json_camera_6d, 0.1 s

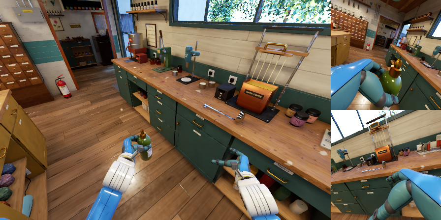R 260 206 576, -42 0 91, 87 -28 40, 96, tips 15 -12 123, 21 106 124, 4 106 125. L -101 150 598, 56 3 82, 76 38 -53, 52, tips 15 -10 124, 21 -76 125, 4 -77 125. Base. Head 6 36. Camera 1473, 0 -81 -58
{"right": {"position": [0.260, 0.206, 0.576], "rotation": [-0.259, -0.959, -0.116, 0.872, -0.284, 0.400], "gripper": 0.096, "thumb": [0.015, -0.012, 0.123], "index": [0.021, 0.106, 0.124], "middle": [0.004, 0.106, 0.125]}, "left": {"position": [-0.101, 0.150, 0.598], "rotation": [0.326, -0.925, -0.194, 0.758, 0.378, -0.531], "gripper": 0.052, "thumb": [0.015, -0.010, 0.124], "index": [0.021, -0.076, 0.125], "middle": [0.004, -0.077, 0.125]}, "base": [0.000, 0.000, 0.000], "head": [0.101, 0.620]}

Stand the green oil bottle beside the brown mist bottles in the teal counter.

{"right": {"position": [0.259, 0.206, 0.576], "rotation": [-0.260, -0.959, -0.116, 0.871, -0.285, 0.399], "gripper": 0.096, "thumb": [0.015, -0.012, 0.123], "index": [0.021, 0.106, 0.124], "middle": [0.004, 0.106, 0.125]}, "left": {"position": [-0.102, 0.149, 0.597], "rotation": [0.324, -0.926, -0.194, 0.759, 0.377, -0.531], "gripper": 0.037, "thumb": [0.020, -0.051, 0.113], "index": [0.021, -0.050, 0.118], "middle": [0.004, -0.064, 0.121]}, "base": [0.064, 0.002, 0.085], "head": [0.102, 0.621]}
